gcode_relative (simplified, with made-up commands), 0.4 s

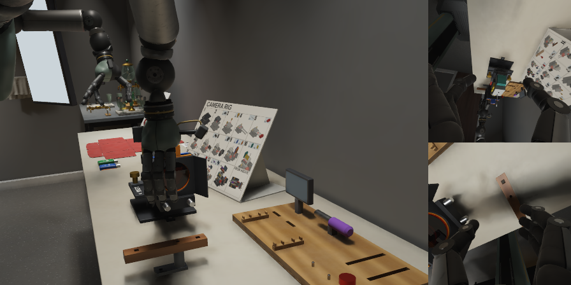R 365 -298 148, 2 -1 -100, -58 -82 0, 68, tips 0 -45 145, 23 41 147, 0 41 147, -23 41 147. L 457 346 279, 0 -48 -88, 100 0 0, 80, tips 0 50 144, 23 -103 129, 0 -48 146, -23 -102 129. Base. Camera 71 -1022 406, 48 85 -21, 86 -50 -5

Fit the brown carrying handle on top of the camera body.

T1 G91 G1 X-21.7 Y-35.4 Z-49.0 A0.3 B1.4 C21.7 S66.9
T1 M100 (index) 0.0 0.8 -1.0
T1 M100 (middle) 0.0 1.3 -0.5
T1 M100 (ring) 0.0 1.3 0.0
T2 G91 G1 X-0.1 Y0.3 Z0.0 A0.0 B0.0 C0.0 S80.3
